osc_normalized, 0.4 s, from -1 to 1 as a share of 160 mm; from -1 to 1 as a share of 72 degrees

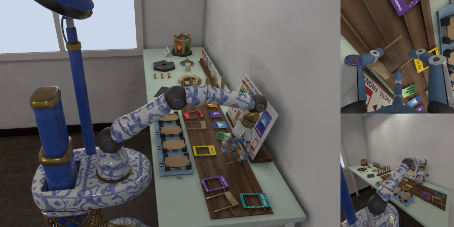R 590 -35 65, -31 -3 -95, -55 82 16, 63, tips 0 -42 147, 31 18 145, -35 23 146. Base. Camera 208 -1028 895, 9 85 -52, 99 -11 0

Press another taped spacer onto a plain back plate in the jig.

[-0.288, 0.352, 0.026, 0.005, 0.000, -0.506, 0.31, 0.000, 0.000, 0.000, 0.000, 0.000, 0.000, 0.000, 0.000, 0.000, 0.000, 0.000, 0.000]
